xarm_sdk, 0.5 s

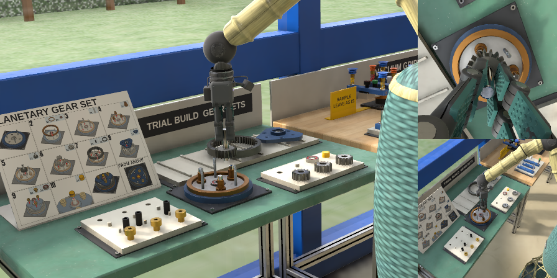R 718 -188 168, 0 -1 -100, -54 84 0, 12. Camera -224 1076 615, 59 -75 -28, -79 -61 -6
arm.set_servo_cartesian([717.9, -188.4, 168.3, -179.8, -0.4, -147.4])
arm.set_gripper_position(92)

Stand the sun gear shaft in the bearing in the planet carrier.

arm.set_servo_cartesian([731.4, -161.0, 120.5, -179.7, -0.1, -150.1])
arm.set_gripper_position(4)
